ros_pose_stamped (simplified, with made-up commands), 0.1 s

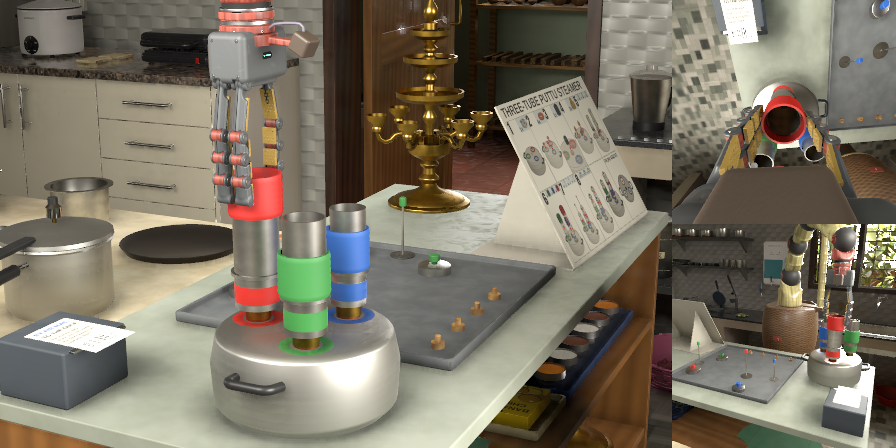R 606 449 272, -1 -1 -100, 1 -100 1, 64. Base. Camera -153 1505 571, 50 -82 -26, -85 -52 -1
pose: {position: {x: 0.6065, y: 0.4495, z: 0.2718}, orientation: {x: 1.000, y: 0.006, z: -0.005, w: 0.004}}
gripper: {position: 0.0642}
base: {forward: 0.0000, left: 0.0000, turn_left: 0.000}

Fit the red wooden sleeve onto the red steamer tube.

pose: {position: {x: 0.6061, y: 0.4499, z: 0.2425}, orientation: {x: 1.000, y: 0.006, z: -0.004, w: 0.003}}
gripper: {position: 0.0596}
